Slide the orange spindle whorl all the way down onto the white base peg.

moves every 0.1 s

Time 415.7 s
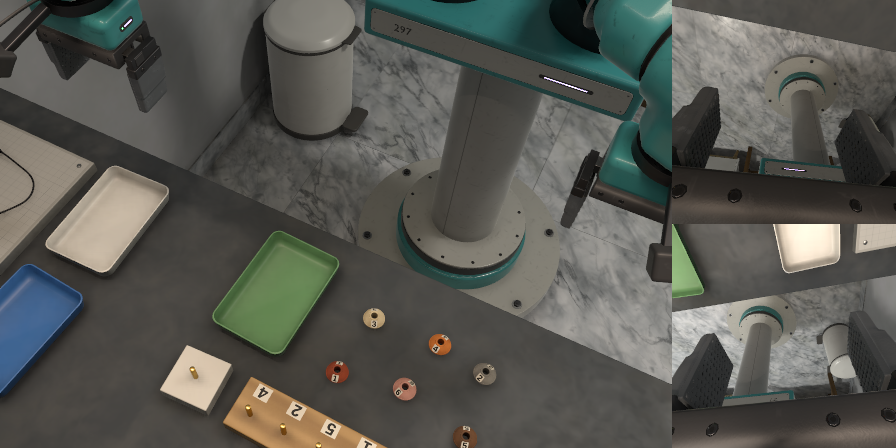C556 R443628380500600500411500546094 L572634337500600500411500545094

R500500500500500500460
R509503495500500500460 L505500498
R522508488500500500460 L512500494
R533512482500500500462 L519500489
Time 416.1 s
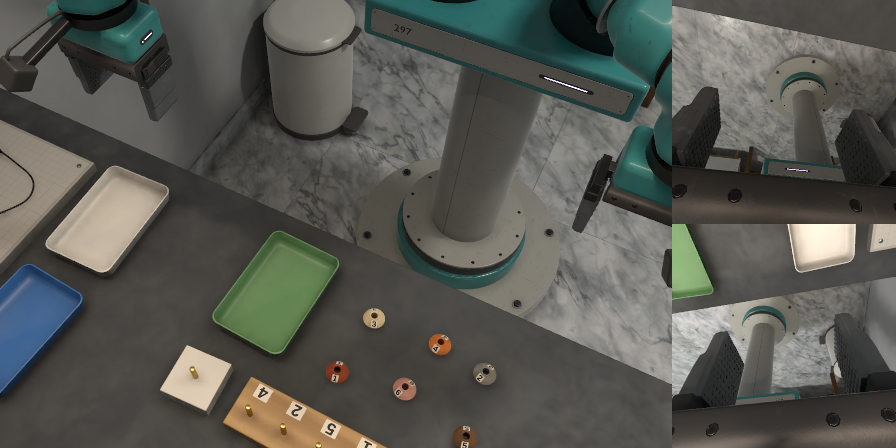C556 R449630377500600500411500546070 L576634335500600501411500545094

R539515479 L525500487
R544517476 L525500487
R544517477 L519500490
R543518477 L511500495
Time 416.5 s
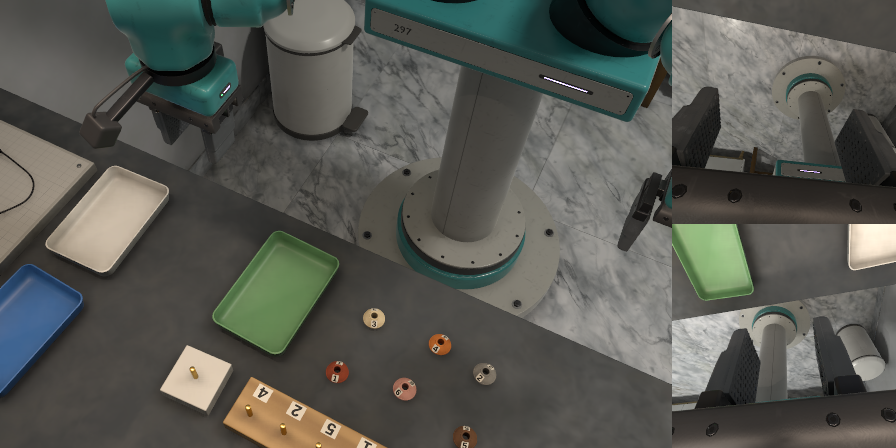C556 R468637367500600500411499546046 L585634330500600501411500545094

R542518477
R542519477
R543519477
R542520477
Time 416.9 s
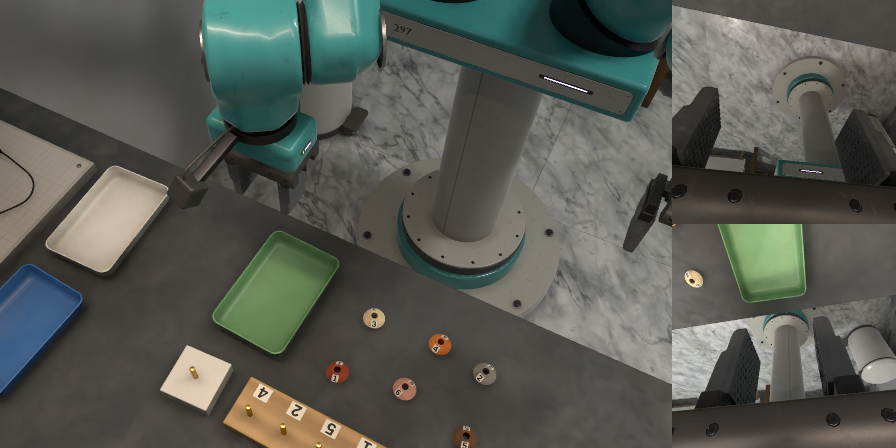C556 R487646356500600500411499546046 L586634330500600500411500545094

R542521477
R542522477
R542522478
R541524478
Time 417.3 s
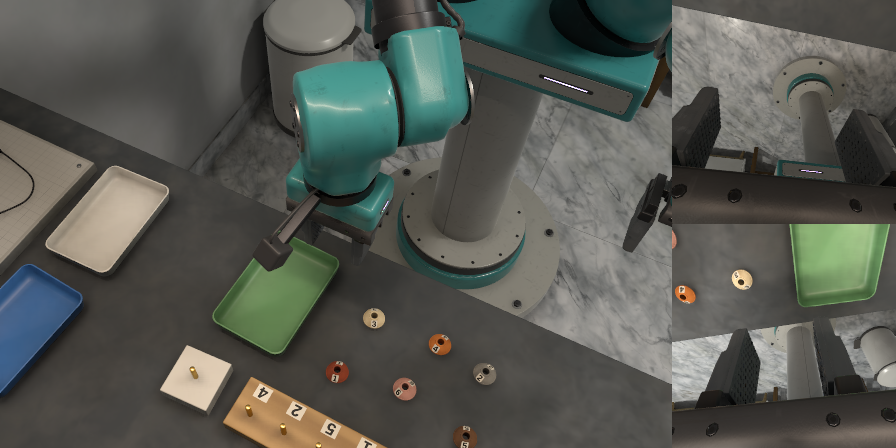C556 R505655346500600500411499546046 L586634330500600500411500545094

R539524478
R539527478
R538528479
R537530481
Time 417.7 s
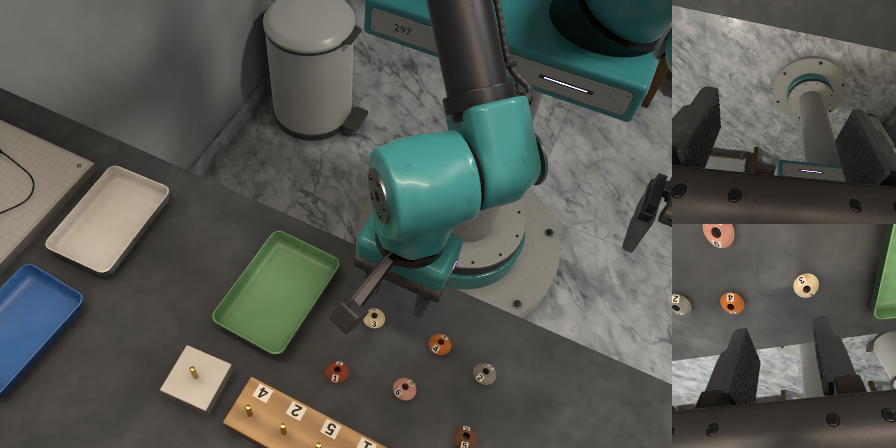C556 R522668337500600500411500546046 L586634330500600500411500545094

R534531482
R529529484
R520523489
R512514494
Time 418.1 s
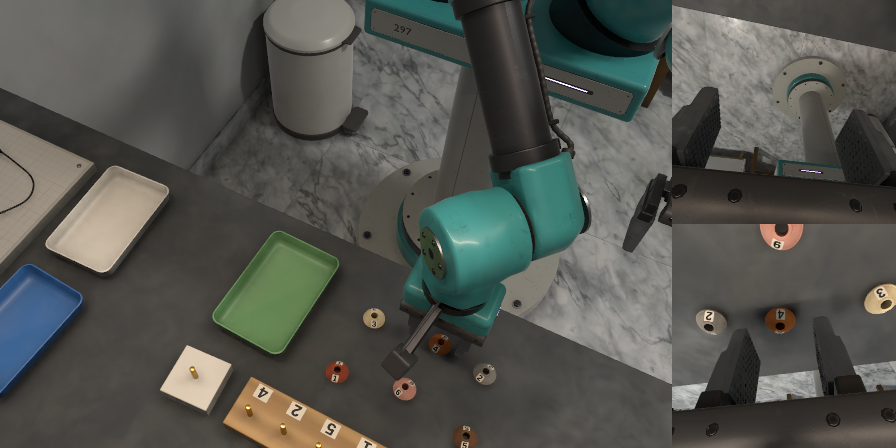C556 R534679331500600500411500546046 L586634330500600500411500545094

R504506498
hold
hold
R500501500
R499508499
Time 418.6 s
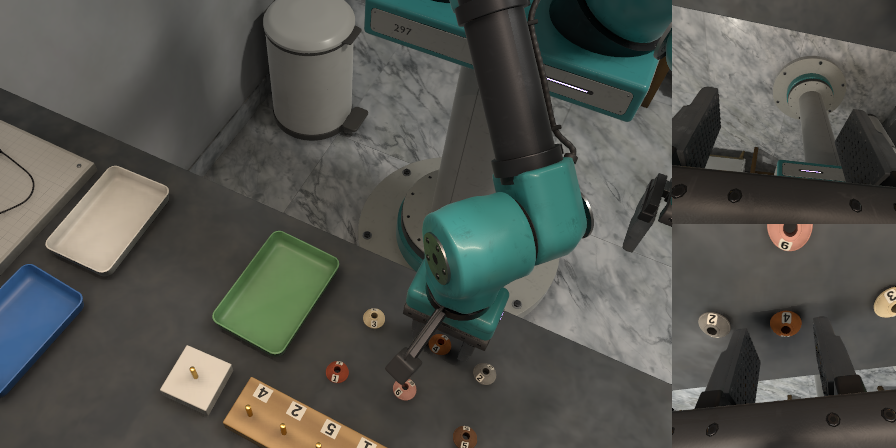C556 R534680331500600500411500546046 L586634330500600500411500545094

R497515499
R498514500
R500509500500500500473
R500504500
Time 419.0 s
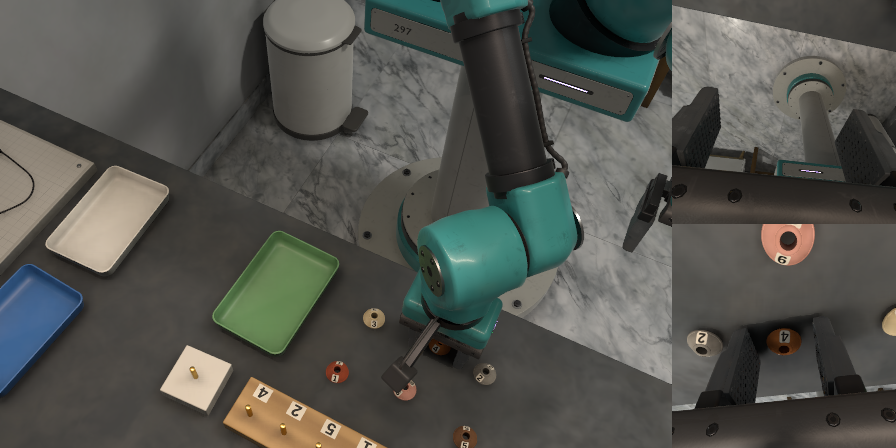C556 R533685330500600500411500546043 L586634330500600500411500545094

R500502500
R500501500
hold
hold
R500501500500500500492
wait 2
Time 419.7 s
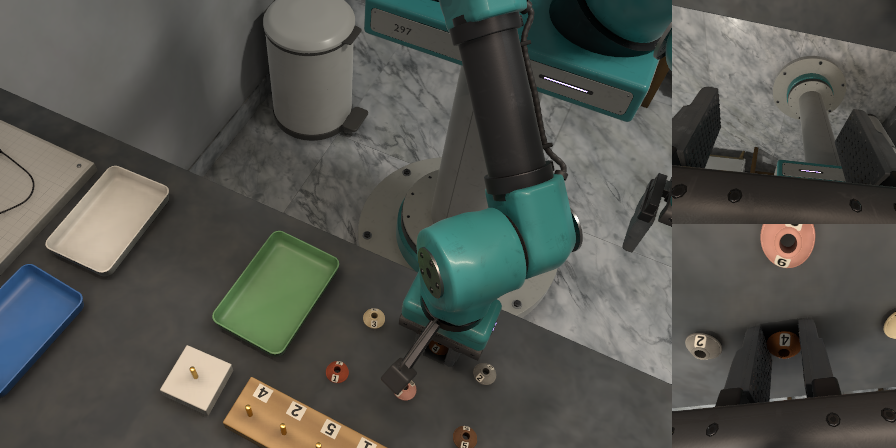C556 R533686330500600500411500546026 L586634330500600500411500545094

R499489500
R497476500
R490464498 L500500500
R481461496
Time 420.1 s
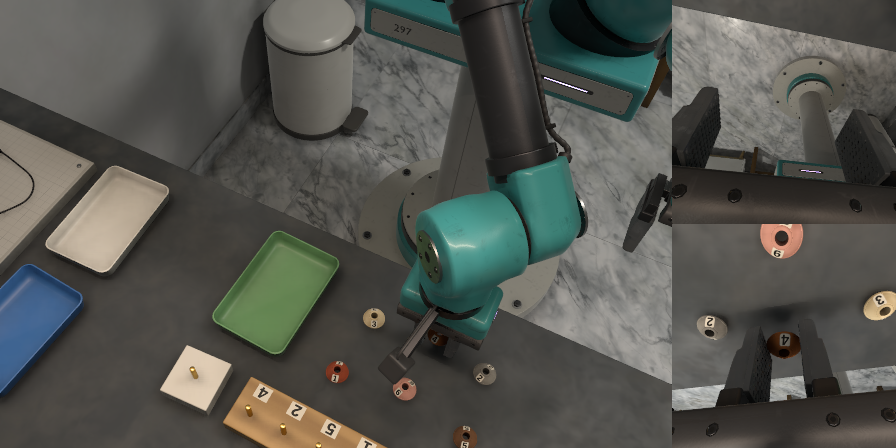C556 R531677330500600500411500546026 L586634330500600501411500545094

R469467494
R459479493
R453489492
R453495491
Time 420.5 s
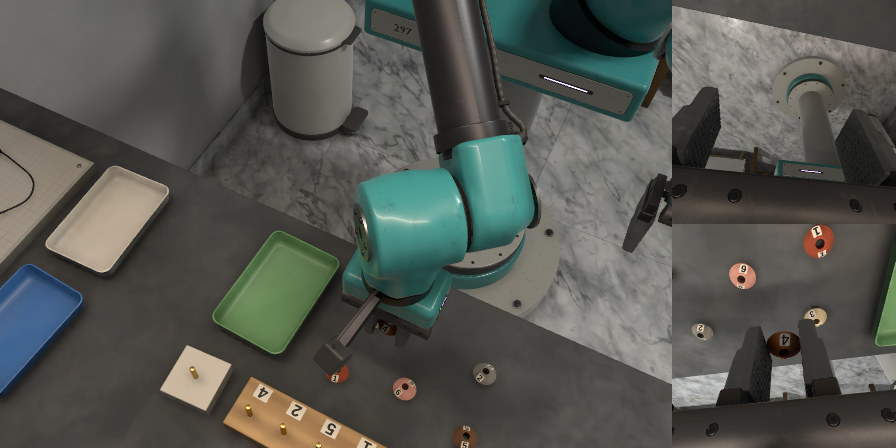C556 R514666327500600500411500546026 L586634330500600500411500545094

R451499491
R451501491
R451502491
R452503492
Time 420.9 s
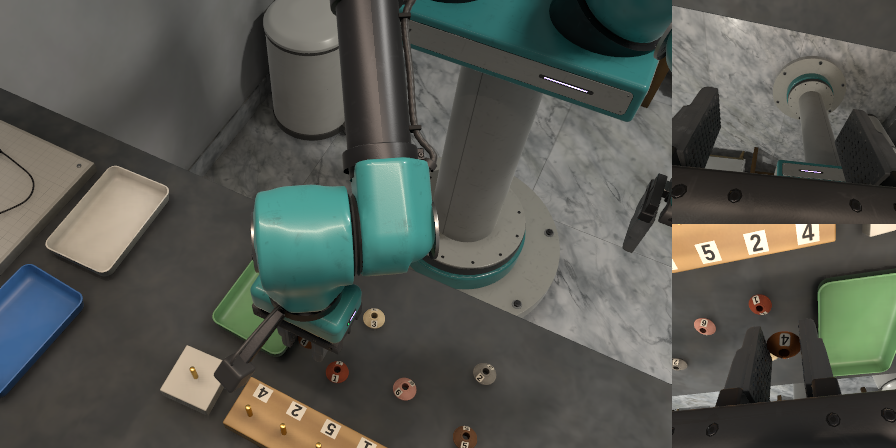C556 R493666323500600500411500546026 L586634330500600500411500545094

R452503492
R452503491
R454503492
R461503493
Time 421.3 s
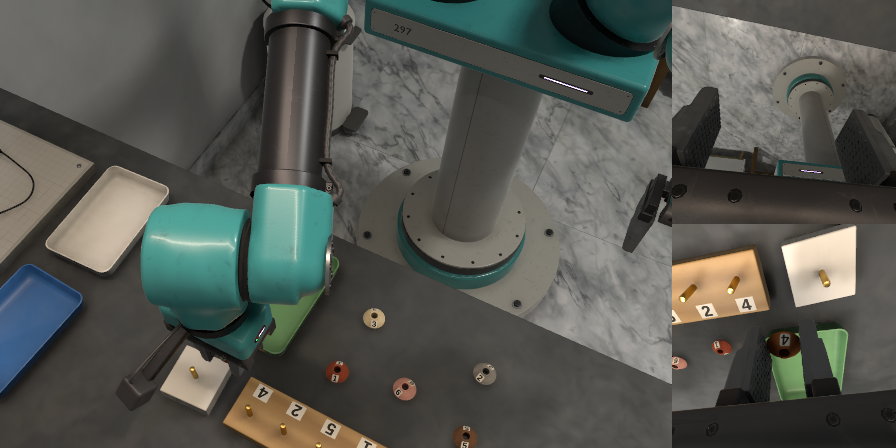C556 R472667320500600500411500546026 L586634330500600500411500545094

R469502494
R480502496
R489501498
hold
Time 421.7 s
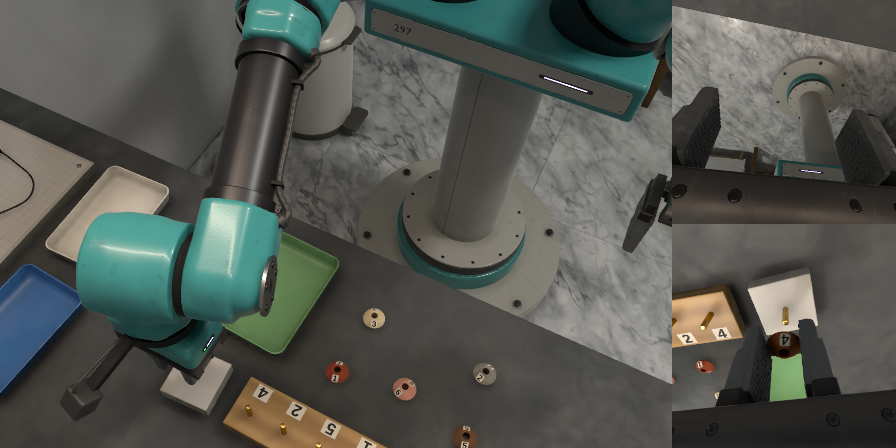C556 R462668318500600500411500546026 L586634330500600500411500545094

hold
hold
R501506501
R501512503
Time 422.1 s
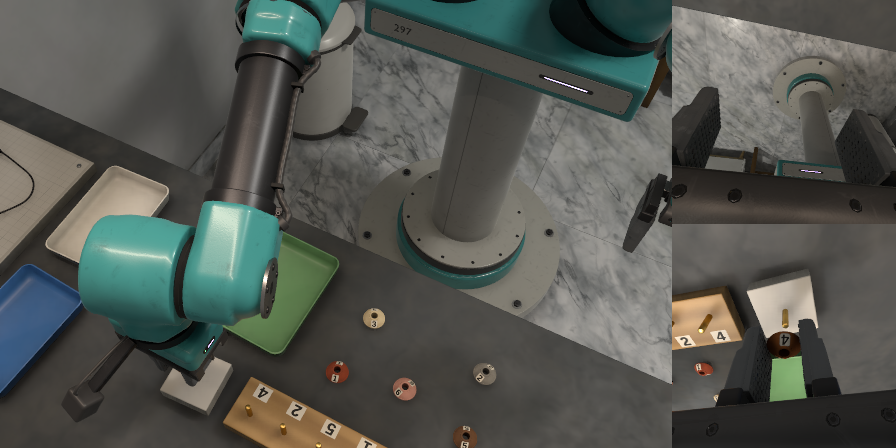C556 R462670318500600500411500546026 L586634330500600501411500545094

R500514502
R500512500
R500511500
R500508501
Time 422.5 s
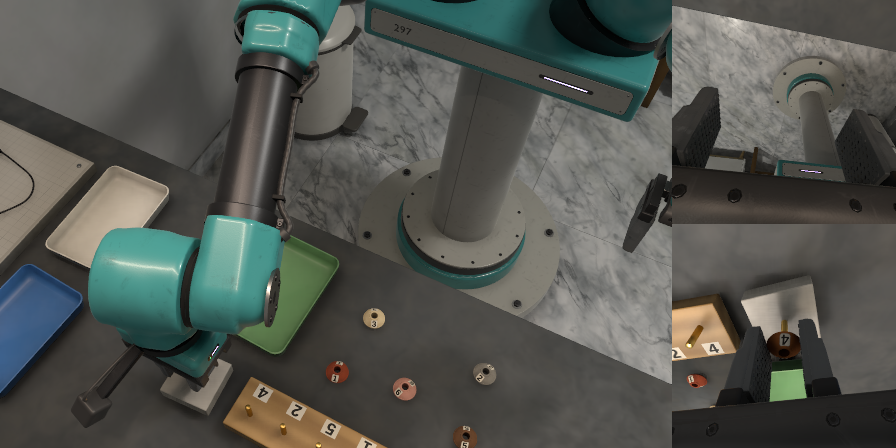C556 R462675319500600500411500546026 L586634330500600500411500545094

R500509500
R500510500
R500511500
R500509500
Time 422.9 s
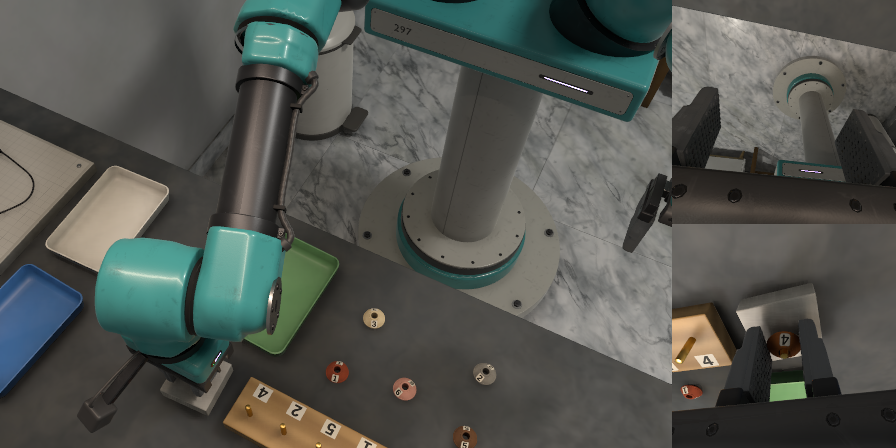C556 R462679319500600500411500546026 L586634330500600501411500545094

R500507500
R500504500
hold
hold
hold
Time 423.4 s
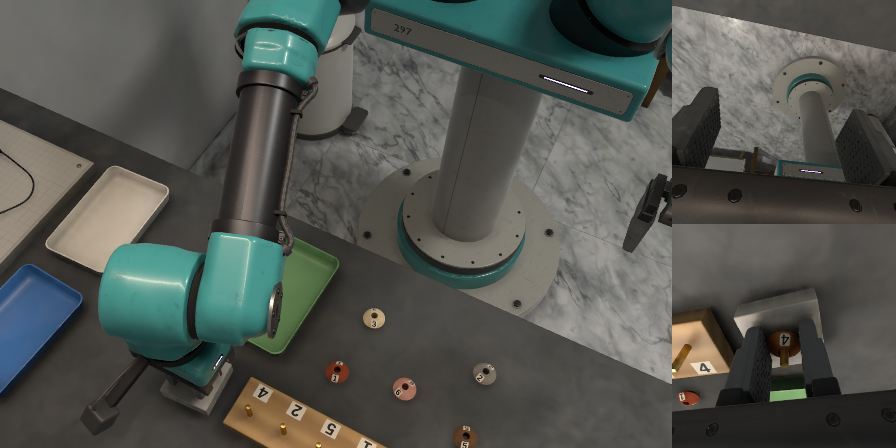C556 R462681319500600500411500546026 L586634330500600500411500545094

R500500500500500500519
hold
hold
hold
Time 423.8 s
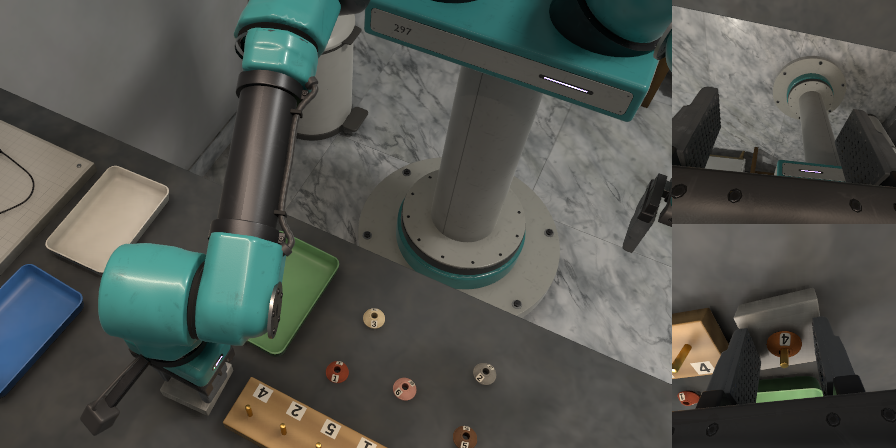C556 R462681319500600500411500546045 L586634330500600500411500545094

hold
hold
R500492500
R500477501
R501462503
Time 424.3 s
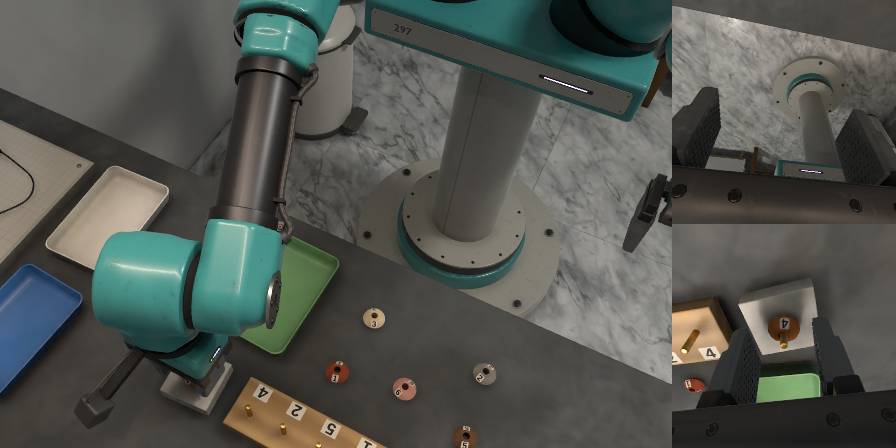C556 R462674319500600500411500546045 L586634330500600501411500545094

R503454506
R505453508
R506458510
R504471508
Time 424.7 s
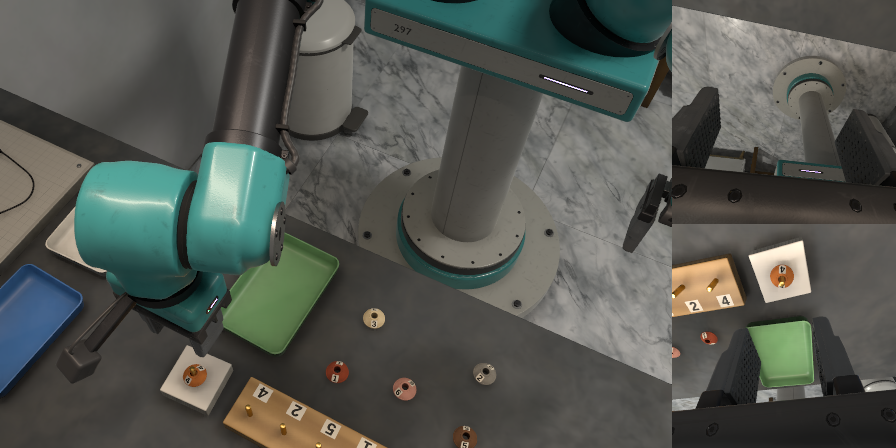C556 R464655323500600500411500546045 L586634330500600501411500545094

R501487504
hold
hold
hold
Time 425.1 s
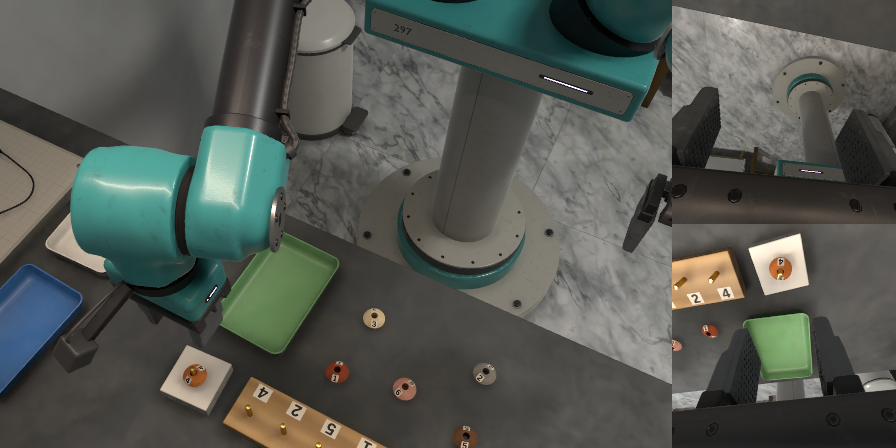C556 R464653323500600500411500546045 L586634330500600500411500545094

hold
hold
hold
hold
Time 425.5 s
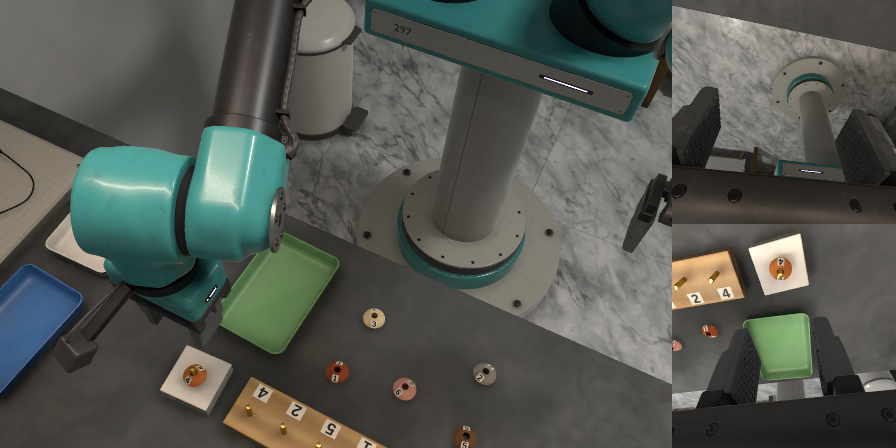C556 R464653323500600500411500546045 L586634330500600500411500545094

hold
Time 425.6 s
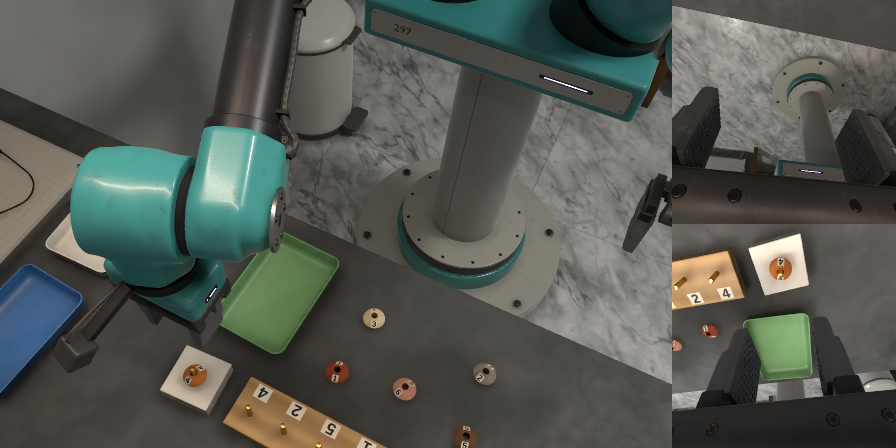C556 R464653323500600500411500546045 L586634330500600500411500545094

hold
hold
hold
hold
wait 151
done
